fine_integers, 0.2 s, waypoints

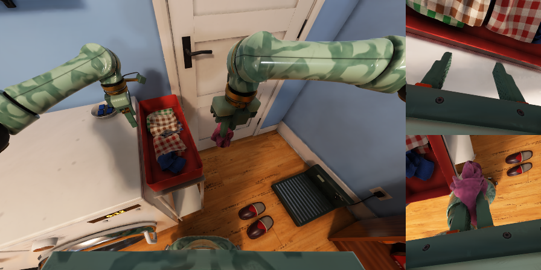R 434 -71 976, -3 10 -99, 29 -95 -11, 10. L 553 274 919, -5 -3 -100, -91 -42 6, 65. Base. Head 0 52. Camera 172 0 1296, 62 0 -79, 0 -100 0
43436,-7083,97577,-30020,-4525,204,991,55335,27431,91865,26000,-16638,-432,6513,0,0,0,7,9020

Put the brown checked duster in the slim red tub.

43383,-7031,97606,-30051,-4493,193,590,55279,27481,91875,25990,-16632,-403,6513,-323,1152,971,39,9017
